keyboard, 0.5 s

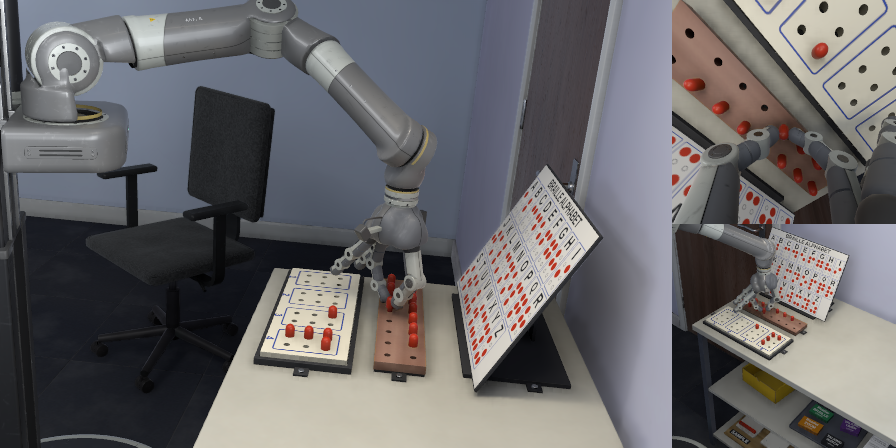R 140 552 1239, 0 100 0, -64 0 77, 11, tips 0 -18 176, 30 123 158, 0 16 178, -30 123 159. Camera 1426, 2 32 95, 100 -7 0

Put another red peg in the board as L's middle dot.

> a33 r31 s8 x11 thumb 0 4 -2 index 0 -12 10 middle 0 -4 -2 ring 0 -10 7
